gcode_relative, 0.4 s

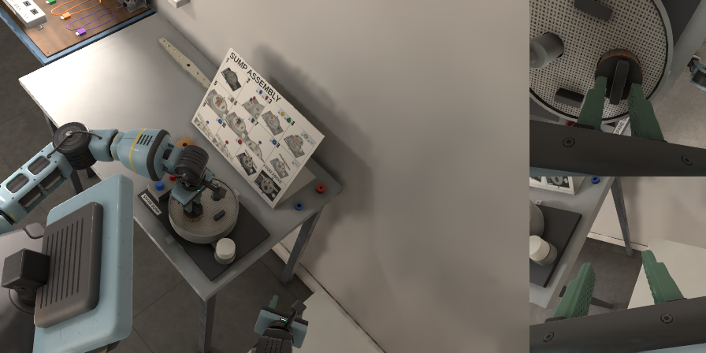R 562 -325 1037, 67 37 -64, 49 -87 1, 52. L 581 71 962, 1 -1 -100, -99 -16 -1, 25. Base. Camera 143 -494 2271, 43 33 -84, 74 -66 12

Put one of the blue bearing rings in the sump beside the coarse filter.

T2 G91 G1 X14.8 Y69.4 Z15.9 A-12.0 B-2.1 C4.5 S51.8
